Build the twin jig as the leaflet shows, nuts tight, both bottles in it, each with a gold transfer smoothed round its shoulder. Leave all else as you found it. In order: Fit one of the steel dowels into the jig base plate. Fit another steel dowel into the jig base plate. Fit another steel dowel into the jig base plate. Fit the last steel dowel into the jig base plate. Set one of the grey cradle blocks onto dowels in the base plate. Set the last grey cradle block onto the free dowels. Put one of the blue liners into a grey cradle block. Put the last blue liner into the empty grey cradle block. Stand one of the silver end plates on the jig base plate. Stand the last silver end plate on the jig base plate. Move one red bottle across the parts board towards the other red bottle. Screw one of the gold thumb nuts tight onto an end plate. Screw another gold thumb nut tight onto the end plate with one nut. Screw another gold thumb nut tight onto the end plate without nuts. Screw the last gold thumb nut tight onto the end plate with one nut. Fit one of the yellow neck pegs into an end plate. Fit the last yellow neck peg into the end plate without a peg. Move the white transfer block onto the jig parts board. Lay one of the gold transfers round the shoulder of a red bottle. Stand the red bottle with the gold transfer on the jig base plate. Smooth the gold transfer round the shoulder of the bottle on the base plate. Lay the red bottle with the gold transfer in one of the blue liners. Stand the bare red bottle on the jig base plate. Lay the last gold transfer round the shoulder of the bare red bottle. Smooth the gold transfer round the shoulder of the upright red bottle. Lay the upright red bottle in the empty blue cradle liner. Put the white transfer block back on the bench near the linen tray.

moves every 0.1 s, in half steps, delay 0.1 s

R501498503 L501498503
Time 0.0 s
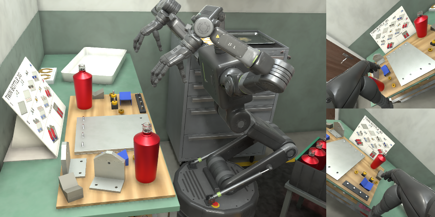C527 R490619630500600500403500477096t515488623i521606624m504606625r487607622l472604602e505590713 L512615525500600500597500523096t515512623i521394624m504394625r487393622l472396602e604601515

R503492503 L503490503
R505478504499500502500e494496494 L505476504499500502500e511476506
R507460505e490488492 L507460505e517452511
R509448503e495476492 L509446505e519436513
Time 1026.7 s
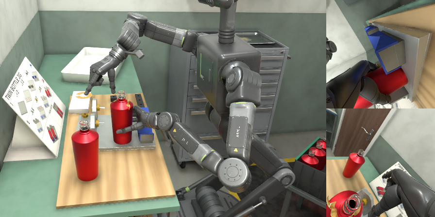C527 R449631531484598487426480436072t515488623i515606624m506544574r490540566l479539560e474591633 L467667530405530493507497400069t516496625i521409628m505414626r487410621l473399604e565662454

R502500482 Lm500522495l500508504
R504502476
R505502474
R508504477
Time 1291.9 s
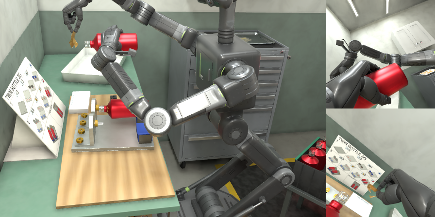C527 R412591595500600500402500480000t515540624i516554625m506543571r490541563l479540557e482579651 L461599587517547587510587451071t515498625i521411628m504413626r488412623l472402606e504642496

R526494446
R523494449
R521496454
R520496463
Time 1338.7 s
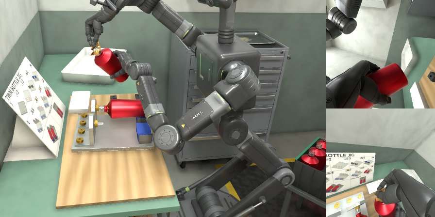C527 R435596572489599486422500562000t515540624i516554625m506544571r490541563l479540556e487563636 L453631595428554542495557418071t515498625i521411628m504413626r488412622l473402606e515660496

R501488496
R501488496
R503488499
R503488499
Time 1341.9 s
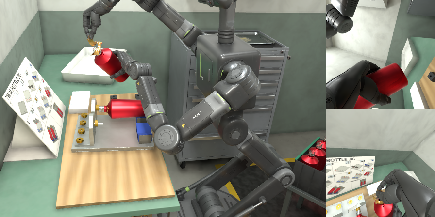C527 R433588570489599486422500562000t515540624i516554625m506544571r490541563l479540556e489560632 L453631595428554542495557418071t514498625i521411628m504413626r488412622l472401605e515660496

R503488497
R503490499
R501490498
R501488496
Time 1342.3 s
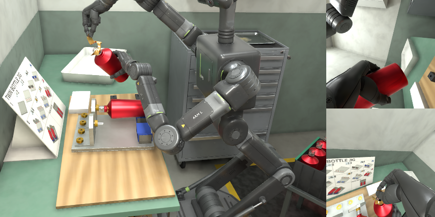C527 R433587570489599486422500562000t515540624i516554625m506544571r490541563l479540556e489560631 L454631595428554542495557418071t514498625i521411628m504413626r488412622l472401605e515660496

R501488496
R501488498
R501488498e506492494
R503488497
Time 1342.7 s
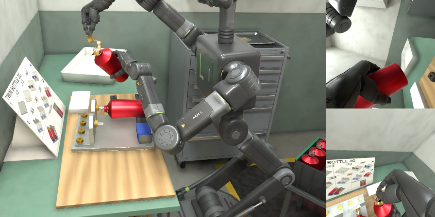C527 R433585570489599486422500562000t515540624i516554625m506544571r490541563l479540556e490559630 L453631595428554542495557418071t514498625i521411628m504413626r488412622l472401605e515660496

R503488497
R501488496
R501490496
hold
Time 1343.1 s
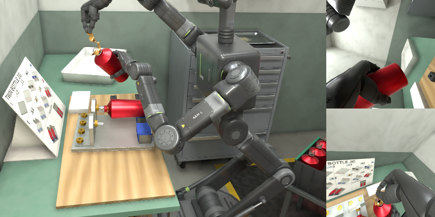C527 R432583569489599486422500562000t515540624i516554625m506544571r490541563l479540556e490558628 L453631595428554542495557418071t514498625i521411628m504413626r488412622l472401605e515660496

R503496499
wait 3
Lt499446490l501501501
hold
R502496494
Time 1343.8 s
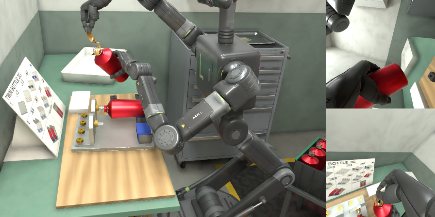C527 R432582569489598486422500562000t515540624i516554625m506544571r490541563l479540556e490558628 L453631595428554542495557418071t514498625i521411628m504413626r488412622l473402606e515660496

R501496492 Ll499498499
R502496490
R502496490
R502494490
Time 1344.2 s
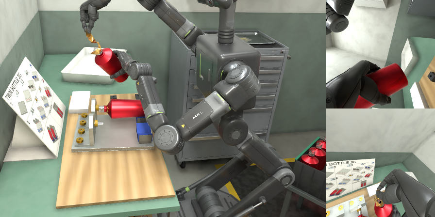C527 R432582567489599486422500562000t515540624i516554625m506544571r490541563l479540556e490558626 L453631595428554542495557418071t514498625i521411628m504412626r488412622l472400605e515660496

R500494489
R499496491
R501496492
R502496490
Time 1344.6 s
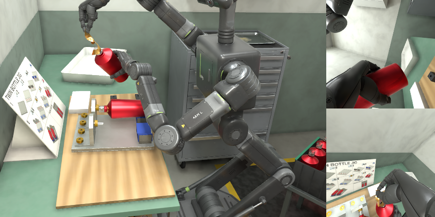C527 R431582566489599486422500562000t515540624i516554625m506544571r490541563l479540556e490558624 L453631595428554542495557418071t514498625i521411628m504412626r488412622l472400605e515660496

R502494490
R500494489
R499496491
R501496492
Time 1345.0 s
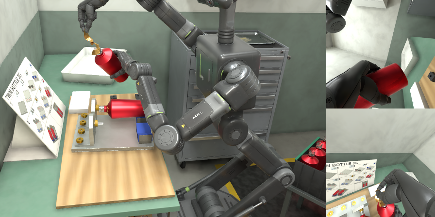C527 R431581564489599487422500562000t515540624i516554625m506544571r490541563l479540556e490558622 L454631595428554542495557418071t514498625i521411628m504412626r488412622l472400605e515660496

R501496492
R502494490
R501496492 Lt500446490l500499500
R502496494
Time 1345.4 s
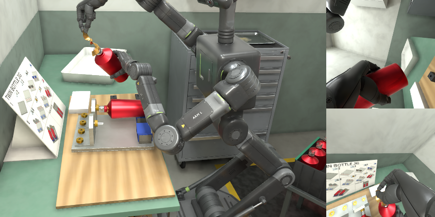C527 R430581562489599486422500562000t515540624i516554625m506544571r490541563l479540556e490558619 L453631595428554542495557418071t514498625i521411628m504412626r488412622l472400604e515660496

hold
Lt500446490l500503501
hold
Lr500504500l500503502
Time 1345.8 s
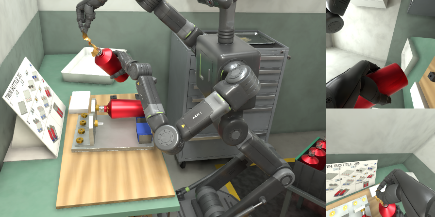C527 R430581562489599486422500562000t515540624i516554625m506544571r490541563l479540556e490558619 L453631595428554542495557418071t516498626i521411628m504413626r488412622l472402606e515660496

Lr500502500l500503502
hold
Lr501503500l500501501
Ll500502501
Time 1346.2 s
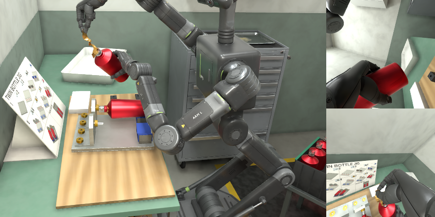C527 R430581562489598486422500562000t515540624i516554625m506544571r490541563l479540556e490558619 L453631595428554542495557418071t516498626i521411628m504413626r488412622l472403606e515660496

hold
Lt497446489r500504500l501500500
hold
R503496499
R502496494
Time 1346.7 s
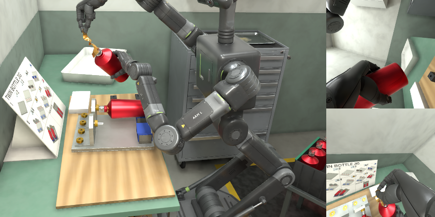C527 R430581562489598486422500562000t515540624i516554625m506544571r490541563l479540556e490558619 L453631595428554542495557418071t516498626i521411628m504413626r488412622l473402606e515660496

R502496490
R500496489
R499494491
R499494491
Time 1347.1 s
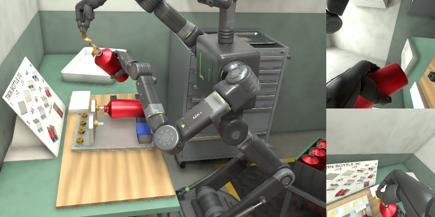C527 R429580560489599487422500562000t515540624i516554625m506544571r490541563l479540556e490558617 L453631595428554542495557418071t516498626i521411628m504413626r488412622l473402606e515660496

R500496489
R502496490
R502496490 Lt496446489l499501500
R500494489
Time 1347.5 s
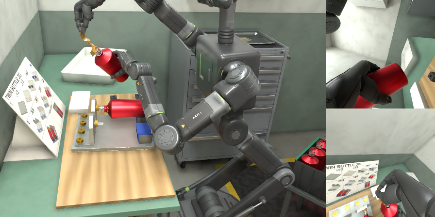C527 R429580558489598486422500562000t515540624i516554625m506544571r490541563l479540556e491558614 L453631595428554542495557418071t516498626i521411628m504413626r488412622l473402606e515660496

hold
R501496496 Ll500502501
hold
hold
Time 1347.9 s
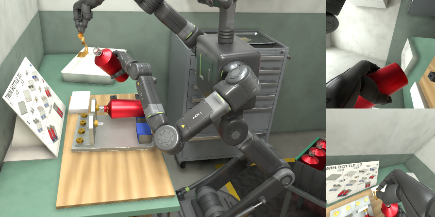C527 R428579556489599486422500562000t515540624i516554625m506544571r490541563l479540556e491558612 L454631595428554542495557418071t516498626i521411628m504413626r488412622l473403606e515660496

hold
Lt495446489l500501500
hold
hold
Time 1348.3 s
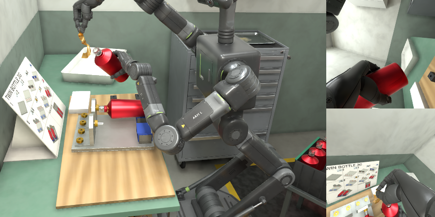C527 R428579557489599486422500562000t515540624i516554625m506544571r490541563l479540556e491558612 L454631595428554542495557418071t516498626i521411628m504413626r488412622l473403606e515660496

hold
hold
R504498501
hold
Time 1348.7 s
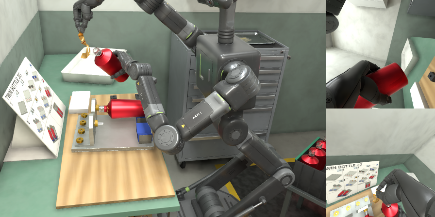C527 R428579557489599486422500562000t515540624i516554625m506544571r490541563l479540556e491558612 L454631595428554542495557418071t516498626i521411628m504413626r488412622l473403606e515660496

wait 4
L503494497
L507496488497502503500t494446489
R504498499 L509496476494504506500
L514496462492504510500
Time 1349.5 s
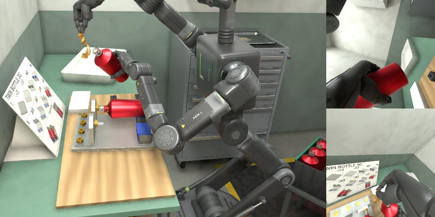C527 R428579557489598486422500562000t515540624i516554625m506544571r490541563l479540556e491558613 L454631594427554542494556417071t516498625i521411628m504413626r488412622l473403606e515659493

L515496452491506512500
L516496444488508515500
L517498436486508516500
L519498430485508518500
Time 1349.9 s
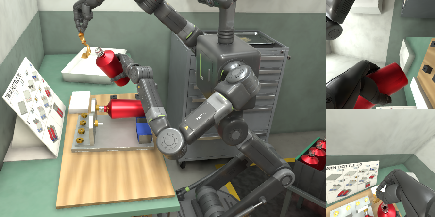C527 R429580557489598486422500562000t515540624i516554625m506544571r490541563l479540556e491558613 L456631583424550542485549414071t516498625i521411628m504413626r488412622l473403606e518654479

L521498425485510518500
R505498498 L521496425485510518500t493446489
R508500496502496501500 L520498427483510517500
R508500495503494503500 L520500427482510519500
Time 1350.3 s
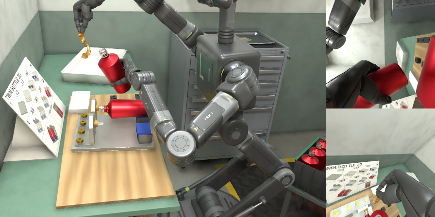C527 R429580556489599487422500562000t515540624i516554625m506544571r490541563l479540556e491558613 L460632567421545542473537411071t516498625i521411628m504413626r488412622l473403606e526645461

R508500496501494503500 L519498424482510519500
R510500495502494501500 L518498426485510518500
R510502495502494501500 L518498426485510518500
R511502493503494503500 L518500426482510519500
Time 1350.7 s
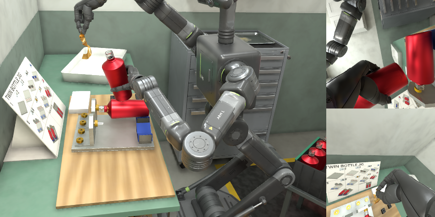C527 R430580555489599488419498558000t515540624i516554625m506544571r490541563l479540556e491558613 L464632551418538543462522410071t516498625i521411628m504413626r488412622l473403606e539639449

R511502493503492503500 L518500426482510519500
R511500493503492503500 L519502430485508518500
R512502491503492503500 L517506436486508516500
R513502492503490503500 L513520447487508512500e546500485
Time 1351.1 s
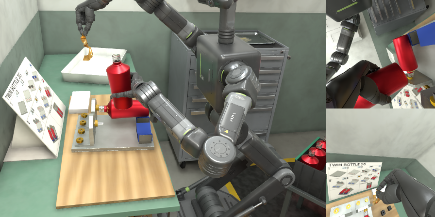C527 R432581553487599490416495554000t515540624i516554625m506544571r490541563l479540556e491558614 L468632536416532545455506411071t515498625i521411628m504413626r488412622l473403606e551639443

R514502490503488503500 L509538458490506509500t493446489r501504500l499500500e539506491
R512502490503490503500 L506550479494502506500e531514496
R512504490504490501500 L505556493e523520502
R515504488503488503500 L503556499r500506500l499500500e515522505
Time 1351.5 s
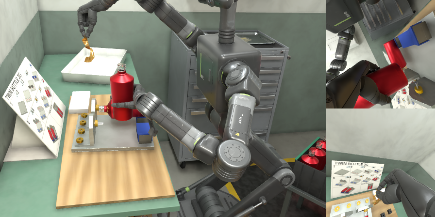C527 R434582550486599491412491547000t515540624i516554625m506544571r490541563l479540556e491558614 L469641528416529546451498413071t514498625i521411628m504412626r488412622l473401605e558641442

R517504489505488504500e506494502 L502556501e512524507
R517504487505488504500 L501554503e512524509
R518502485505486504500 L503552503e511524510
R518506485505486504500 L503548503e509522510
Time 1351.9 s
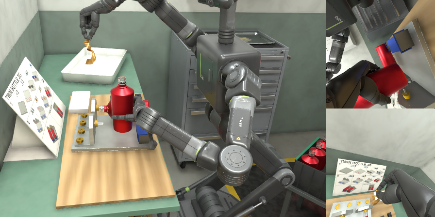C527 R437583546484598493408487538000t515540624i516554625m506544571r490541563l479540556e492557615 L469654528416529546451498413071t514498625i521411628m504412626r488412622l473401605e561647444

R517506487505486504500 L501540503e507518509
R517504487505486504500 L501530503e506512506
R517504487505486504500 L504524501e505510504
R517504487505486504500 L504512501e504506501
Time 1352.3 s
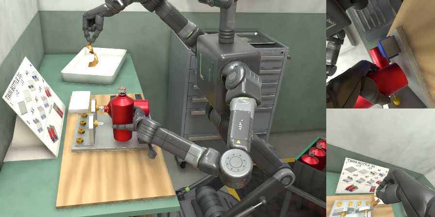C527 R440585543481598496405483528000t515540624i516554625m506544571r490541563l479540556e492556615 L469663528416529546452498413071t514498625i521411628m504412626r488412622l473401605e562650446

R516504486505488504500 Lt496446489l499500500e500502500
R515502488503488503500
R515504488503488503500
R514504490503490503500
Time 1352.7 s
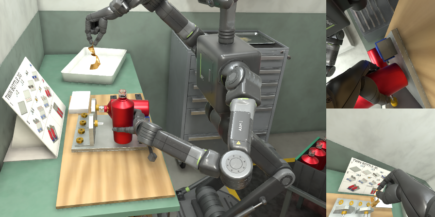C527 R443586540479598497404480518000t515540624i516554625m506544571r490541563l479540556e492556614 L469664528416529546452498413071t514498625i521411628m504412626r488411622l473400605e562650446

R514504490503490503500
R514502490503490503500 Lt497447489
R512502491503492503500
R511502493503492503500
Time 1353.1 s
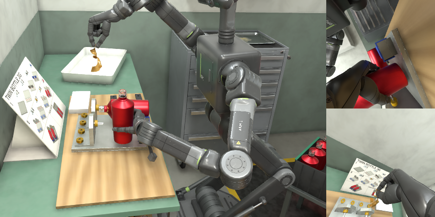C527 R446587537477597498403477511000t515540624i516554625m506544571r490541563l479540556e492556614 L469664528416529546452498413071t514498625i521411628m504412626r488411622l473400605e562650446

R511502493504492501500
R510500495502492501500
R508500495501494503500 Lt498447489
R508500496501494503500
